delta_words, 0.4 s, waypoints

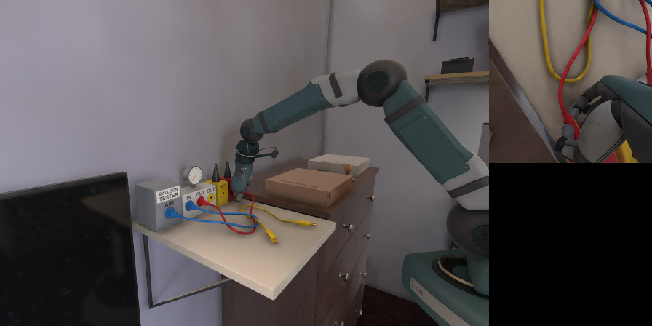R -8 269 831, 1 71 71, -41 65 -64, 1, tips 18 35 106, 19 57 107, 7 45 63. Base. Camera 298, 0 19 98, 100 0 0

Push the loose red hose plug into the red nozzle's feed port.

R left 1 away 1 tipaway 0 close 1t501513494i503484489m500500499 B500500500
